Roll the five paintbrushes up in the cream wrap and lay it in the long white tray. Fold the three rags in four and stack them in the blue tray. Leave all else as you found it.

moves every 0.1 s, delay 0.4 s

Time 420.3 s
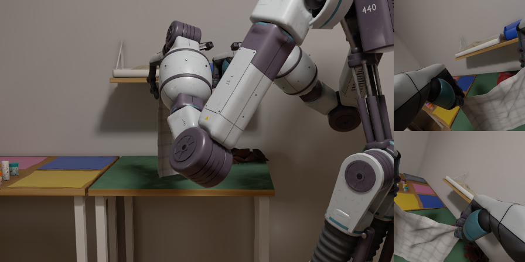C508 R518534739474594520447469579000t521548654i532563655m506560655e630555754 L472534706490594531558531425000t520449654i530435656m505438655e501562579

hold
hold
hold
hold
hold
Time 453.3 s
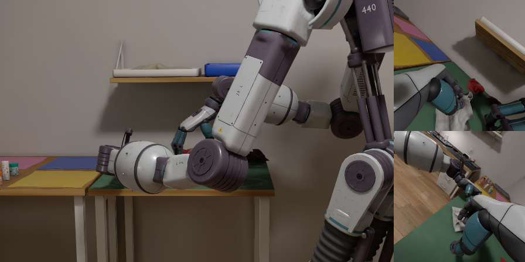C508 R500588722502600501401502484059t521518653i530599655m506596655e632561747 L462593728577531555558500419000t521455653i530435655m506440654e511570593

R529501517493509505500t500501500m500499500
R528501518492509505500t500507499i500494499m500498499
R526502519492510505500t500502500i500500499m500499500
R525502519492510506500
R525502520492509506500
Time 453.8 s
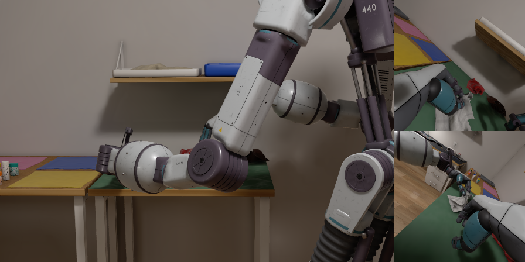C508 R520588730497600496400497504040t521527653i530587655m506587655e658559746 L462593728577531555558500419000t521455653i530435655m506440654e511570593

R524502520492509505500
R521503521492509505500
R518503520493508505500
R514503517495507504500
R509502512496505503500
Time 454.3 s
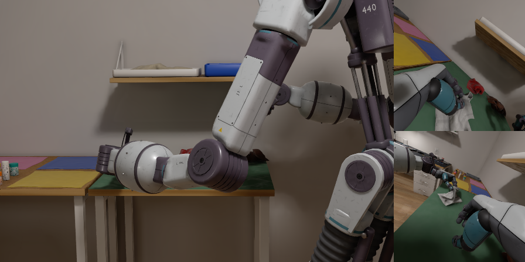C508 R534588740484597483403488522036t521530653i530586654m506586655e682553742 L462593728577531555558500419000t521455653i530435655m506440654e511570593

R504501506m500501500
R501500502500501500500
hold
hold
L502495501499500502500
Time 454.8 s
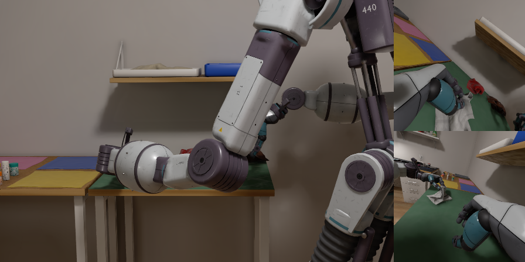C508 R543589748473593474409484537036t521530653i530586654m506586655e695547739 L462593728577531555558500419000t521455653i530435655m506440654e511570593

L504489503497500504500
L506483504495500507500
L507480505493500509500
L509477506493500510500
L509478506493500510500
